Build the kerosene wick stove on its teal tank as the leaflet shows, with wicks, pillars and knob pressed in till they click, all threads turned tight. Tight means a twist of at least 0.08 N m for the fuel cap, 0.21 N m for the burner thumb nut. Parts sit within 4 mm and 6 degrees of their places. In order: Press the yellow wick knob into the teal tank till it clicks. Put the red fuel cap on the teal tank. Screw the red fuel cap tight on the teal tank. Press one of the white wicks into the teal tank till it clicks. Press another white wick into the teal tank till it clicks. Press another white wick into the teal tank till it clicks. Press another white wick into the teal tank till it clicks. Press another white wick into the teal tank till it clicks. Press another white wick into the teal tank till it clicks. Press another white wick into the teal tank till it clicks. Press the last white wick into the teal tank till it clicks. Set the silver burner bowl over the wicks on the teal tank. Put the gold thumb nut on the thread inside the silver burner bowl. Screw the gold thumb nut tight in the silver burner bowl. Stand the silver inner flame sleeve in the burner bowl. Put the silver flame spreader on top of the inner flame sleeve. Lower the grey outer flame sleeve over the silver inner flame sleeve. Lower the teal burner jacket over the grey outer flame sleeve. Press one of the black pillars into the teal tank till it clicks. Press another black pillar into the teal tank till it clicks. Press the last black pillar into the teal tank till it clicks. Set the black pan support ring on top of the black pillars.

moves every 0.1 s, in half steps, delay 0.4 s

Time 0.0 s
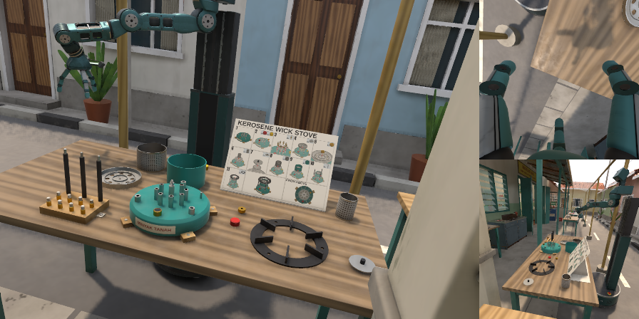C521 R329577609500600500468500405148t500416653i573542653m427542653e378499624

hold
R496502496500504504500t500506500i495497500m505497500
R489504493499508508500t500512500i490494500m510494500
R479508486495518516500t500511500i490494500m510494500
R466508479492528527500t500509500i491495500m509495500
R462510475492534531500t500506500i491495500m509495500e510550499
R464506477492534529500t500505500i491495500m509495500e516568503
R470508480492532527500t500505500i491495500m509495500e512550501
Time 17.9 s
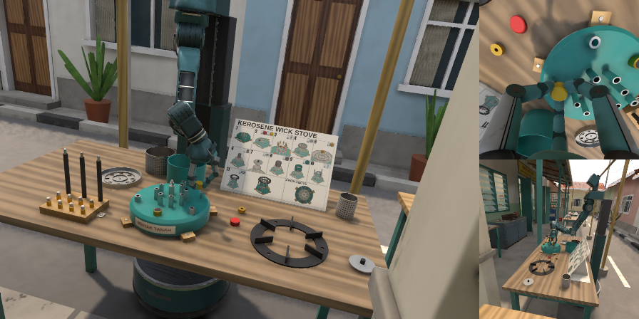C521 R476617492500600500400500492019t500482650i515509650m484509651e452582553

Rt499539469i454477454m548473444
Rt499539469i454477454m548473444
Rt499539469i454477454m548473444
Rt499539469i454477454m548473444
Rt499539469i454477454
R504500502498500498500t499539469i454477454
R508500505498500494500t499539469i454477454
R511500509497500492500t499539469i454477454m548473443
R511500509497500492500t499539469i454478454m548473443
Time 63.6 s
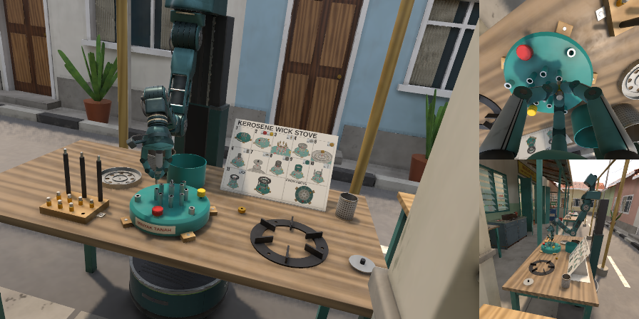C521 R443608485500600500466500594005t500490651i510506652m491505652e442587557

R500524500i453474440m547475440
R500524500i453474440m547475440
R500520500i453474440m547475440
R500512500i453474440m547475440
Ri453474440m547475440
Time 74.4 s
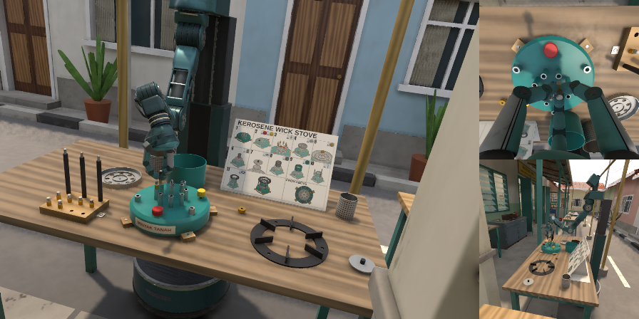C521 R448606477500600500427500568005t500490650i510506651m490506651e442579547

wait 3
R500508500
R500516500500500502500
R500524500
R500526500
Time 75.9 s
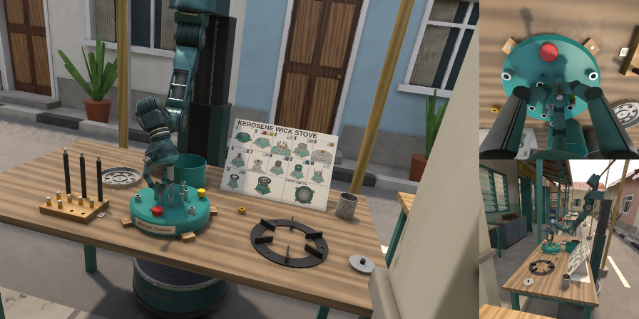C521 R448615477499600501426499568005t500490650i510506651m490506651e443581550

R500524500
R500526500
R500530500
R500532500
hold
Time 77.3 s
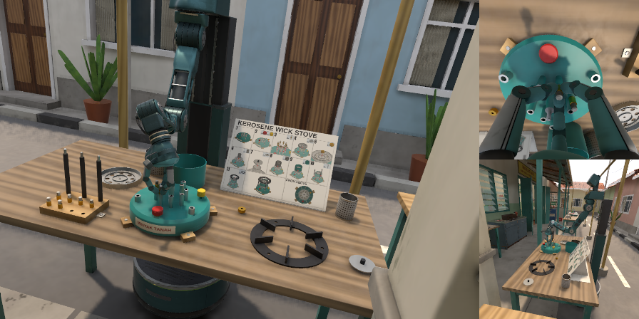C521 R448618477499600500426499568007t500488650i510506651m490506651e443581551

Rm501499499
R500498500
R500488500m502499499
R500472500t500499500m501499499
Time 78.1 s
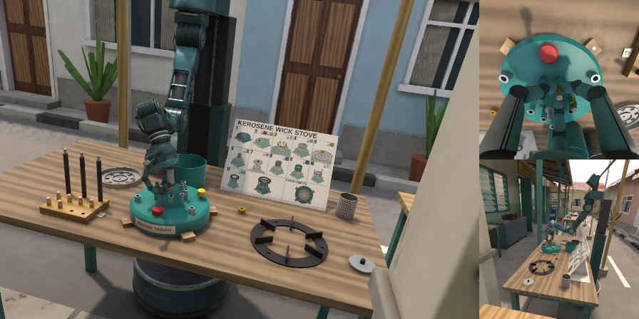C521 R448617477499600501426499568011t500486650i512507651m487507651e443581551

R415498495502536500500t500496502i503502501m496502502
R395518491500546500500
R383530492500552500500i502501501
R379530492498556500500
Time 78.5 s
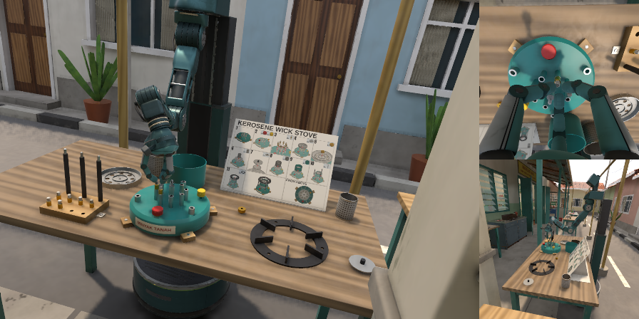C521 R446607477499600500429499570013t500485650i513508651m488507650e442579547

R379528492498556500500
R381528492498556500500
R381528490498554502500
R381530492498554502500
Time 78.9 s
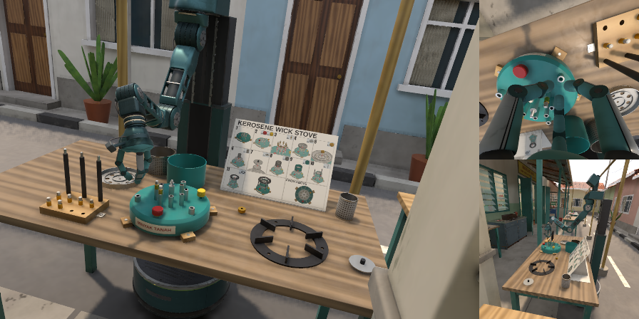C521 R426609475500600501453499588020t500481652i516509652m484509652e435578548

R381530490498550502500
R385530492498546502500
R399536492498538502500
R417548493498532502500
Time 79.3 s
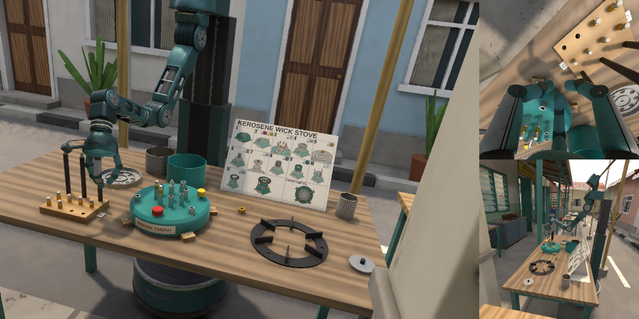C521 R401615474501600501491499600021t500481652i516510652m484509652e427576548

R452560496498520502500
R482566498t500502500i498499500m501499500
R500558498t500505500i496498500m503498500
R502540498i496498500
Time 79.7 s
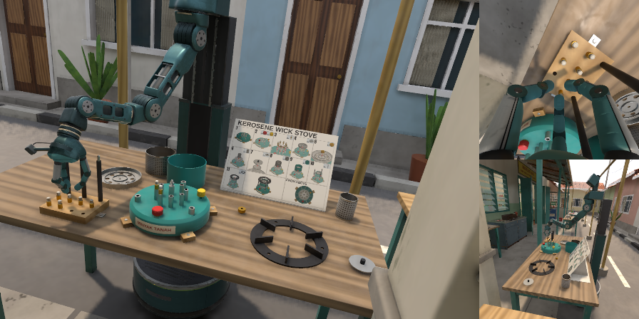C521 R378621472500600500523500597021t500481652i516510652m484509652e417571545

R502520498t500505500i496497500m504498500
R502508500500500500500t500505500i496497500m504498500
Rt500505500i495497500m504498500
Rt500508496i489494494m510494495
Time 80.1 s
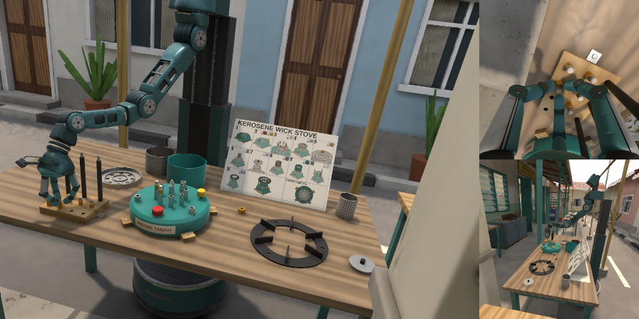C521 R372634472500600500532500595017t500483652i515509653m485509652e414568543

Rt500525483i468482473m531482475
Rt500538467i456475448m543475450
R500500500t500540463i454474440m545474442
Rt500537467i456474445m544475446
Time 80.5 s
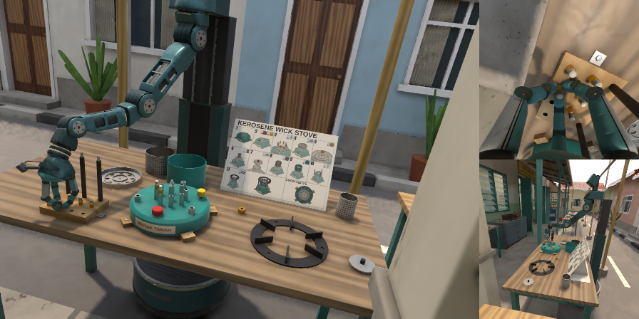C521 R372636472500600500532501595010t500488653i512507654m488507653e414567542

R500496500t500532474i459476455m541476455
R502486500t500527480i463479464m538478463
R502470500i463479464
R506450500500498500500i463479464
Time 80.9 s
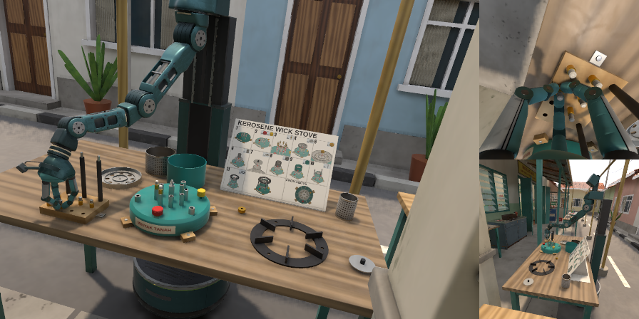C521 R372636472500600500532500595005t500491651i510506652m489506651e414567543

R516436501500492500500
R548436502500482500500
R583444503500472500500t500530476i459478456m542477455
R607450503500464500500t500534472i457476449m544475448
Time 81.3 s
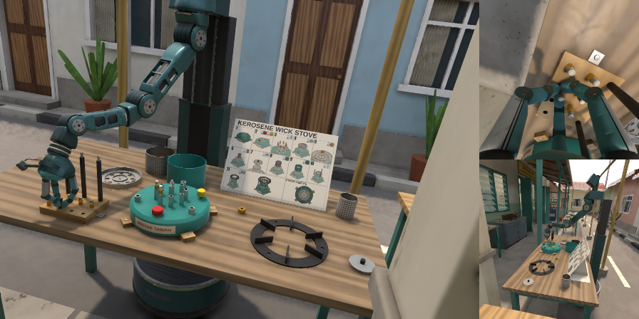C521 R372634472500600500532500595005t500492650i510506652m489507652e414568543

R617454504502458500500t500537468i455475442m546474441
R621458506502452498500t500536468
R621458504502450498500i455475443
R621458504502448498500i455475443
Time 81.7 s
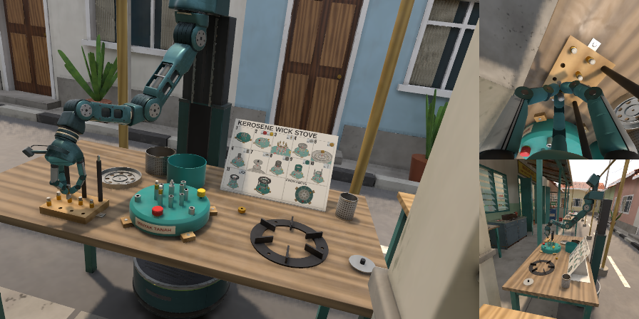C521 R381621472499600499521501598005t500492650i510506651m489507652e419572546

R621456504502446500500
R621458504502446500500
R621456504500446498500i455475443
R621456504500446498500i455475443m546474440
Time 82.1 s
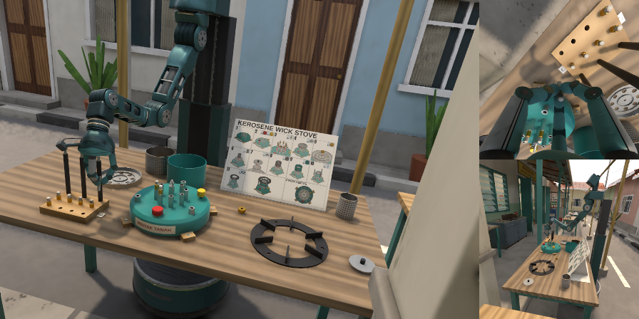C521 R405612473500600499489501599004t500492650i509505651m489507652e428577548

R619458504502448498500i455476443m546474440
R611470503502454498500t500535469i455476443m546474440
R597488504502460498500i455476443m546474440
R566524502500470498500t500534472i455476447m546475444
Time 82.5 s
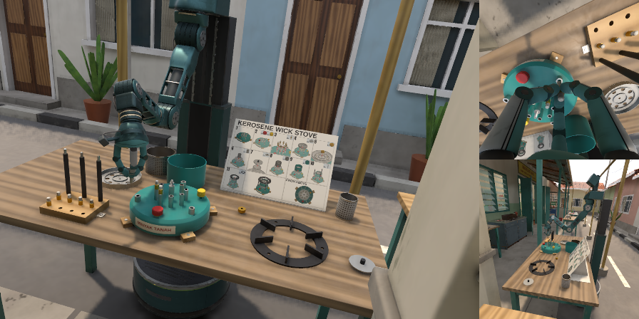C521 R429603474499600499453500588004t500492650i509505651m489507652e436577546

R538556501500480498500t500530477i458479455m543477452
R514560501t499527481i460480461m541478458
R504544500500496500500t499525482i462482464m539479461
R498522500i462482464m539479461
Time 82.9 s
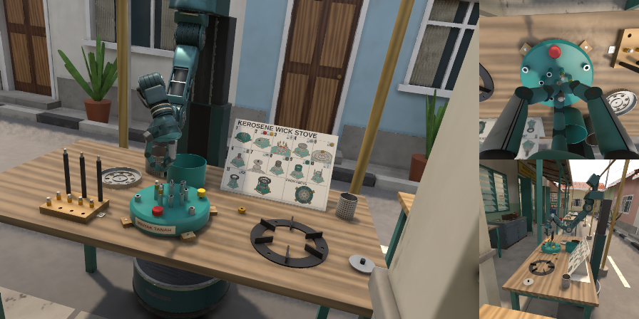C521 R452597475500600500427500568004t500492650i509505651m489507651e444576542

Ri462482464m540479461
R500500500t499526482i462482464m540479461
Rt499526482i461482464m540479461
Rt499526482i461482464m540479460
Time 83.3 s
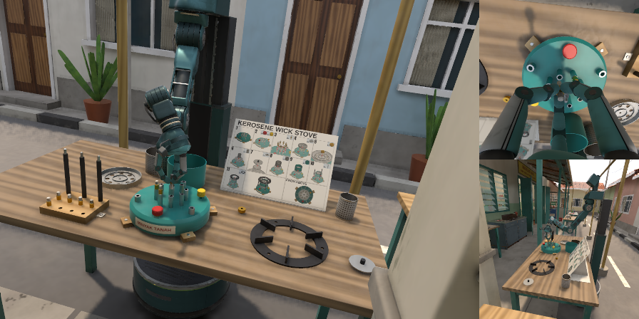C521 R457607475500600500421500561005t500492650i510506651m489507652e446578545

Rt499526482i461482464m540479460
Rt499526482i461482464m540479460
Rt499526482i461482464m540479460
Ri461482464m540479460
Rt499525482i461482463m540479459
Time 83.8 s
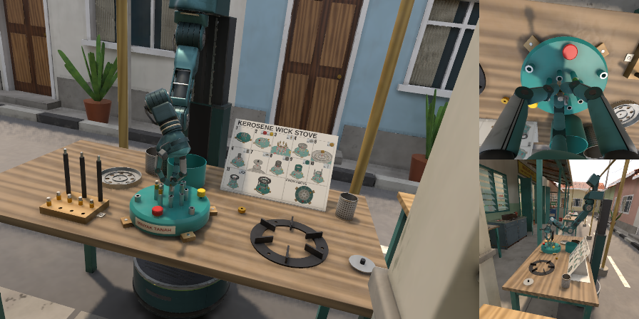C521 R457608475500600500421500561005t500492650i510506651m489507652e446578546

Rt499525482i461482463m540479459
R500508500504500502500t499525483i461482464m540479459
R500516500508500503500t499525483i461482464m540479459
R502524498506500503500t499525483i461482464m540479459
R500526498t499525483i461483464m540479459
R500526500t499525483i461483464m541479459
R498520502t499525483i461483464m541479458
R500512500t499525483i461483464m541479458
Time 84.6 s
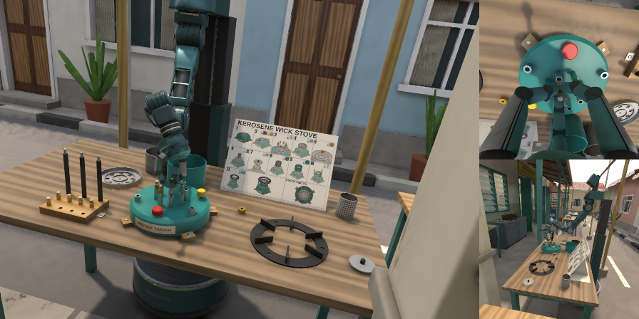C521 R457610475499600503421497561005t500492650i510506651m489507652e446578545

Rt499525483i461483464m541479458
Rt499525483i461483464m541479458
Ri461483464m541479458
R500502502t499524483i461483463m541479457
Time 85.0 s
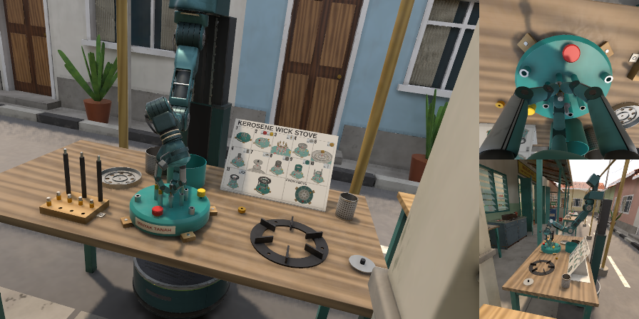C521 R457615475498600503421497561005t500492650i510506651m489507652e446578546

R500510502t499524483i461483463m541479457
R500518500t499524484i461483464m541479457
R500524500t499524484i461483464m541479457
R498524502t499528480i458481457m544477450
R498528502t499532475i455479449m545476443
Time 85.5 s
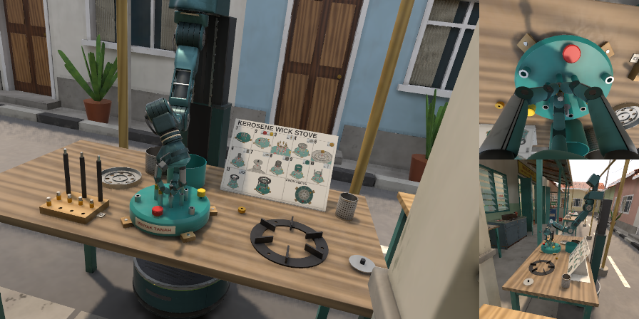C521 R457616475498600503421497561005t500491650i510506651m489507652e446579546

R498532502t499535471i454477442m547475436
R498532502t500538465i455474443m545474444
Rt500537466i456474444m545474446
hold
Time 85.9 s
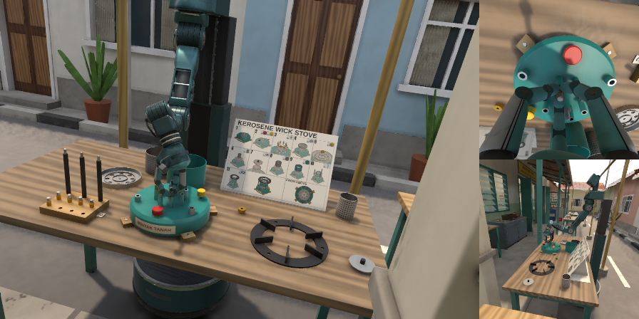C521 R457618475498600502421497561005t500492650i510506651m489506651e446579547

hold
R496514504t500520486i472484477m529483478
R496502504t500500501i499500500m501499500
R496500504t500499500i500500501m500500501
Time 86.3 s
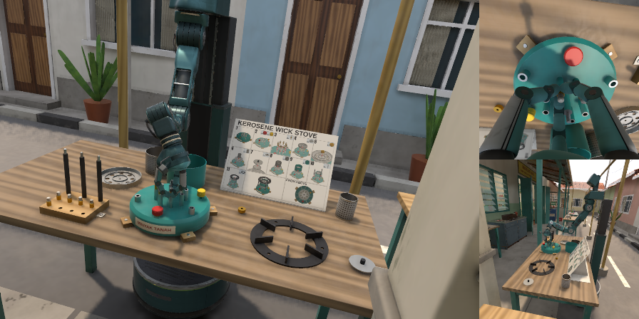C521 R457618474498600502421498561004t500493649i509505650m488507650e446579547

Rt500499500i500500499m499500500
Rt500499499i500500499m500500499
R498502504i500500499m500500499
Rm500500499
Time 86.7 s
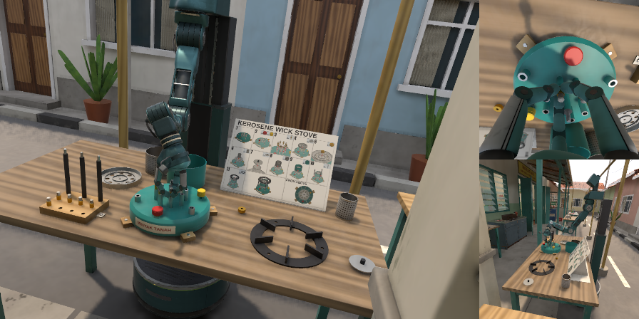C521 R457618474498600503421497561007t500491650i511506651m487508651e446579547

hold
R500498502t500502499
R500488502
R498474502t500501498i500500499m499501500
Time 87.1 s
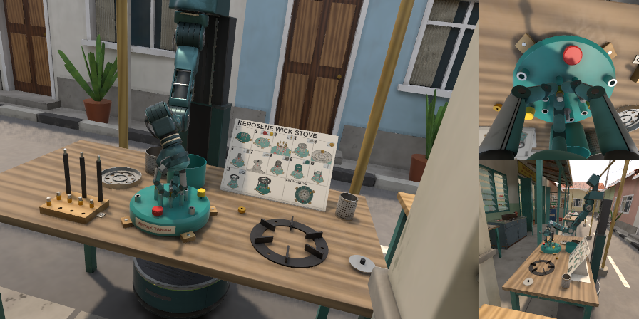C521 R457618475498600503421497561011t500489650i512507651m486508651e446579547

R498454500m500500501
R494440501500502500500m501499500
R478444500500510500500
R456460498500518500500t500496502i503502501m500500501
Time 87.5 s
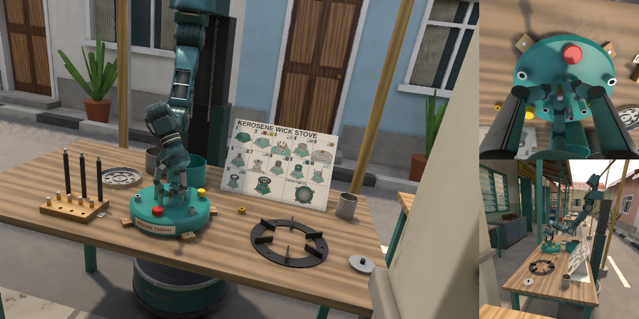C521 R457617475498600503421496561011t500488650i512507651m486508650e446579547

R426488498500530500500t500493504i504502502m498501502
R402508498500538500500t500493504i504502502
R388520499500546500500m498501500
R386524500498548500500t500498501m499501500
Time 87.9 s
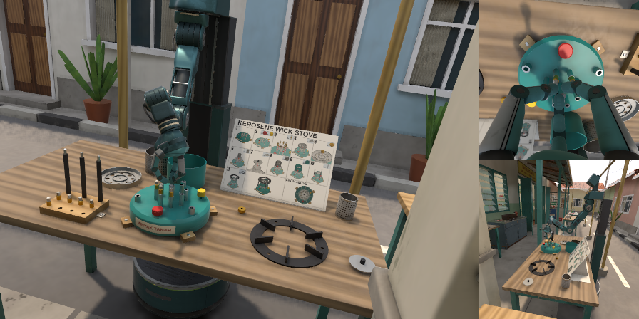C521 R454606475498600503424497564010t500489648i512507650m486508651e445577544

R384524500498550500500
R384524500498550500500t500499500
R383522498498552502500
R383522498498552502500
